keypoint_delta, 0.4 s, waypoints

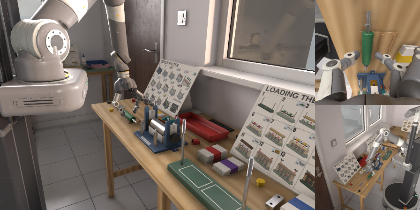R -146 411 1114, 13 98 -13, 87 -5 49, 44, tips 0 -35 175, 30 124 157, 0 32 178, -30 125 156. Base. Camera 463, 0 32 95, 100 -2 0

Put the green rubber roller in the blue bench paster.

R500522500510499507489500495t500508500i500500501m500491500r500500500 B500500500
